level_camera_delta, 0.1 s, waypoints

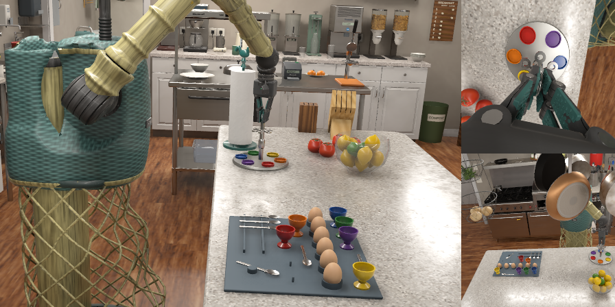R 145 478 2176, -1 100 4, -94 -2 35, 7. Base. Camera 665, 1 28 96, 100 -4 0

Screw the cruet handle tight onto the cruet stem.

R501500498498501501493 B500500500
